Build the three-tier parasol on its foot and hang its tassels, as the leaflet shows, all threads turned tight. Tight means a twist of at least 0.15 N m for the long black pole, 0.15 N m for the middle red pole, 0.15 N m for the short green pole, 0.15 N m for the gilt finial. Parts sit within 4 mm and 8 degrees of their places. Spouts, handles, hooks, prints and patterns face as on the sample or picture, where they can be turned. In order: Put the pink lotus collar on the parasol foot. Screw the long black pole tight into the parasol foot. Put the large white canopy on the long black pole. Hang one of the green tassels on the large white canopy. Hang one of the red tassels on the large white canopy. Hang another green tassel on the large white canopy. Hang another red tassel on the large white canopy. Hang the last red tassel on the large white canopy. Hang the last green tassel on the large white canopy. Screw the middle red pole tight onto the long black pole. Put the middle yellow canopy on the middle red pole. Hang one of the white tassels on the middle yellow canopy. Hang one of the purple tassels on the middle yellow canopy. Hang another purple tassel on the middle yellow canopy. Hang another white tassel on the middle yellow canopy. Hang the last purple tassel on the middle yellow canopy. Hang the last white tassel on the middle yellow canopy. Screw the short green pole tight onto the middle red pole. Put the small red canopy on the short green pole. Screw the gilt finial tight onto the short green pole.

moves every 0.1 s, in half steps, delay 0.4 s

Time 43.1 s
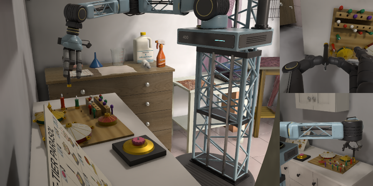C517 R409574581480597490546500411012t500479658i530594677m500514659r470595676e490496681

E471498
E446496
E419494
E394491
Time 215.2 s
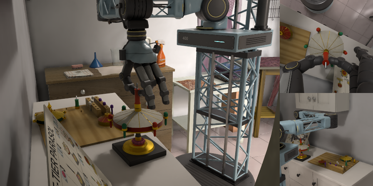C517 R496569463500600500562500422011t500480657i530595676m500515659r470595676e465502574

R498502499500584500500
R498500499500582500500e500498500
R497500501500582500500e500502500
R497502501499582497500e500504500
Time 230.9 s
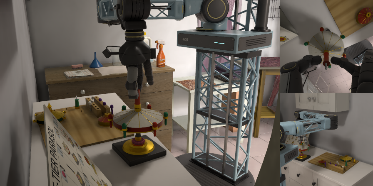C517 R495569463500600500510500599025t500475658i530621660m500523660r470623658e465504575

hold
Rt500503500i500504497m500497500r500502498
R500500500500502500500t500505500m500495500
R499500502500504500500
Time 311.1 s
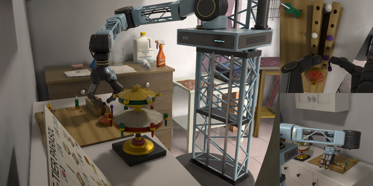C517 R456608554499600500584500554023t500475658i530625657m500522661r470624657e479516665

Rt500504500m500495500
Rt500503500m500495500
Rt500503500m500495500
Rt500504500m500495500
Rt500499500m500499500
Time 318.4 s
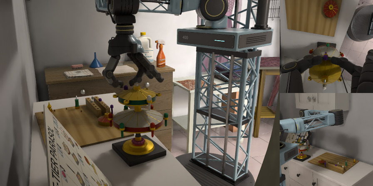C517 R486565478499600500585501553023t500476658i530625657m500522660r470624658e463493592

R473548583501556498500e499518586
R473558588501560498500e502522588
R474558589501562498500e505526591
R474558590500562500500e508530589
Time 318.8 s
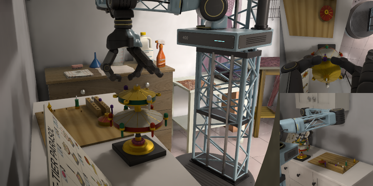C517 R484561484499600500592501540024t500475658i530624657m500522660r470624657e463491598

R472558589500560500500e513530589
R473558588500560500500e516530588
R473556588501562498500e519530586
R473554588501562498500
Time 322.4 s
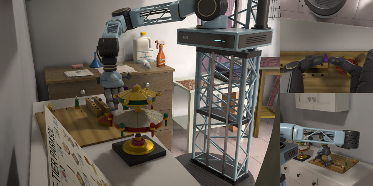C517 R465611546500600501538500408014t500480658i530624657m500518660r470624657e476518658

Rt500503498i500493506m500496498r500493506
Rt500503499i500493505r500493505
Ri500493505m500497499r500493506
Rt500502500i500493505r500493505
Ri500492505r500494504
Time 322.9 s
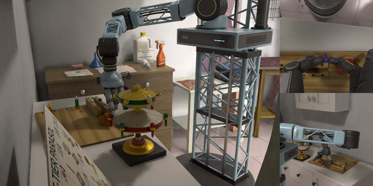C517 R465611546500600501538500408012t500480657i530622659m500515659r470622659e476518658

R500498500i500493504r500497502
R500496500i500495503r500497502
R500488500m500496498r500497502
R500478500
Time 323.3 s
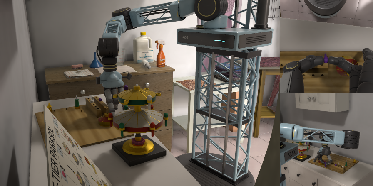C517 R465611546500600501538500408011t500481657i530613666m500515660r470614666e476518658

R500462500e500482504
R500446500e500476504
R503430495e496460503
R509412484500502500500e492450493
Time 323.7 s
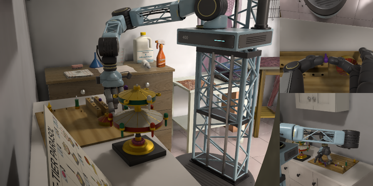C517 R465610546500600501538500408011t500481658i530606670m500515660r470609669e476517658

R519406465500504500500e485452474
R530410446501506498500e476452453
R539420432501508498500e469458435
R543424425501508498500
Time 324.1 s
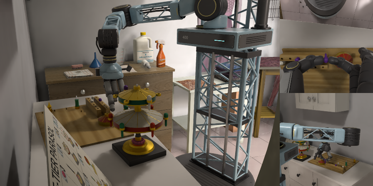C517 R466599546500600500538500408011t500481658i530606671m500515660r470608670e476511659

R543422425500510500500e473460424
R543426425500510500500e476466423
R544424424501510498500e479460422
R544426424501508498500e481456417
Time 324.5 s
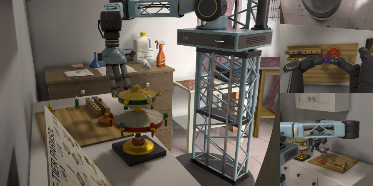C517 R471581536500600500535500406011t500481658i530606671m500515660r470608670e472502651

R547436418500510500500e484462409
R551452411500510500500e485472403
R553464406498510499500e489474394
R554470404499512497500e493478396
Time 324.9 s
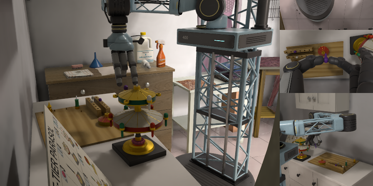C517 R480566521500600500528500404011t500481658i530606671m500515660r470608670e467493635

R554476404500512500500e498482387
R555488403500512500500e501488389
R558502402500510500500e506494389
R558508402498512499500e511502388
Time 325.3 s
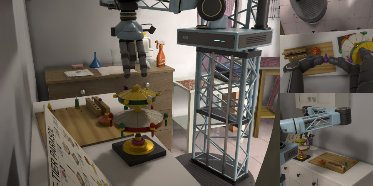C517 R490555503500600501521501402011t500481658i530606671m500515660r470608670e464486615

R555508403498510499500e515502394
R553510408498510499500e518506400
R541518429497508501500e515508426
R523528462e508514461
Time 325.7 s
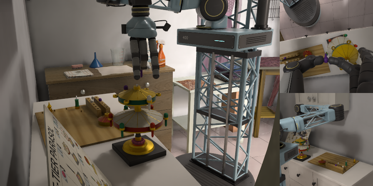C517 R501552483500600501513501401011t500481658i530606671m500515660r470608670e464483592

R508526489497502501500e501518485
R500514500e499512497
hold
R499500502500500500500
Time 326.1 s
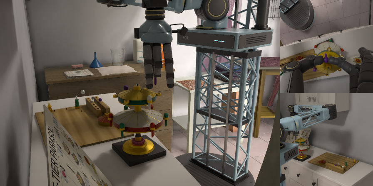C517 R511554465501600501506501400011t500481658i530606671m500515660r470608670e467484571

hold
hold
hold
hold
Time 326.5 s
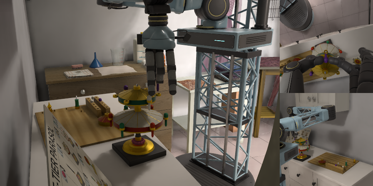C517 R512558463500600500505500400011t500481658i530606671m500515660r470608670e468486570

R503506499
R503512499
R503520499
R500522500
R502526501
R502528501e497520501
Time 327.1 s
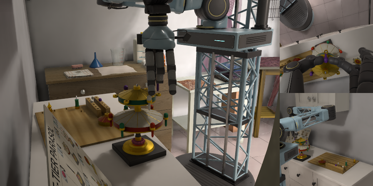C517 R512558463500600501505501400011t500481658i530606671m500515660r470608670e468486570

R501528503e498522499
R499524502
R499514502
hold
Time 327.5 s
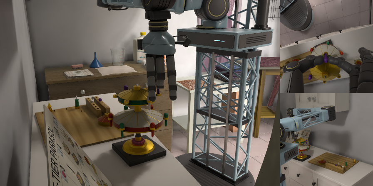C517 R513563463500600501505501400011t500481658i530606671m500515660r470608670e467488569

hold
hold
Rt500501499m500498499
R500500500500498500500t500500501m500499500
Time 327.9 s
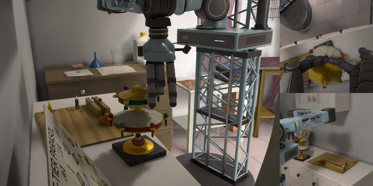C517 R513567464500600501505501400011t500481658i530606671m500515660r470608670e467491569

Rt500499500m500501500
R500500500500500500500t500499500
R500500500500502500500t500499500m500501500
Rt500498500m500502500
Rt500495500i500501499m500505500r500501499
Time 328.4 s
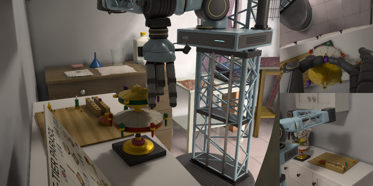C517 R513568464500600501505501400012t500480658i530606671m500515660r470608670e467491569

Ri500510494m500505500r500509494
Rt500498500i500513491r500513491
R500498500i500513490r500512491
R500486500i500509493r500508493
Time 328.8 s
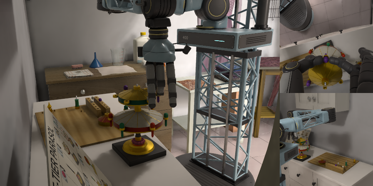C517 R513568464500600501505501400015t500479658i530606671m500517660r470608670e467491569

R499470502i500506495e500486504
R485454519500502500500i500503497r500505496e496480525
R466446545500504500500e489472558
R447452572500506500500e484474587
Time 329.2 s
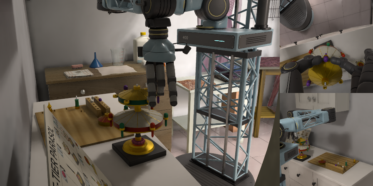C517 R513567464500600501505501400022t500476658i530620661m500522660r470620661e467491569

R437466586500506500500i500501499r500501499e484486601
R433480589501506498500e486490609
R431482590501506498500e492490607
R431488592502508501500e496494607
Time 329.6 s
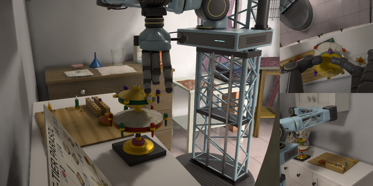C517 R508558469500600500503500400022t500476658i530624657m500522660r470624658e466487574

R431498592502508501500e500502605
R433512589502506501500e503510604
R434524587501506498500e506516601
R434538587501506498500e510520594
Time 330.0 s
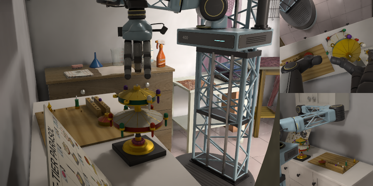C517 R495553487501600500499500400022t500476658i530624657m500522660r470625657e464484596

R435544585502508501500e513522589
R439552583502506501500e515528586
R441558579502506501500e516532579
R442560578500506500500e519536579
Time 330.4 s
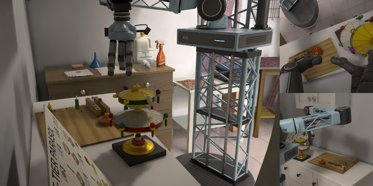C517 R481557506501600500494500400022t500476658i530624657m500522660r470625657e464486618

R442562578500506500500e521534571
R444562579502506501500e523532567
R442560578501506503500e524530565
R442560578499506502500e526532564
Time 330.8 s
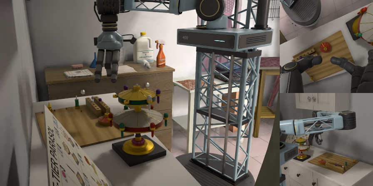C517 R467569524501600500489500401022t500476658i530624657m500522660r470625657e468494640

R441560579499506502500e527526560
R443566579502506501500
R443560576502506501500
R444556574499506502500e527536547
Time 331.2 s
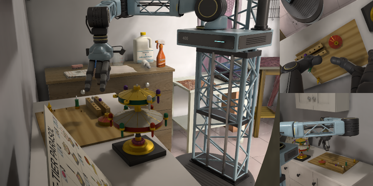C517 R457580538501600500485500401022t500476658i530624657m500522660r470625657e472499650

R448556570499506502500e525542541
R463550551e519534528
R481542526e507520508
R496526507e502514501
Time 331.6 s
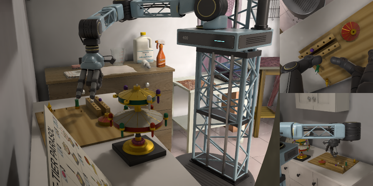C517 R445593554501600501481501402022t500476658i530624657m500522660r470625657e477503662

R499510502
hold
hold
hold
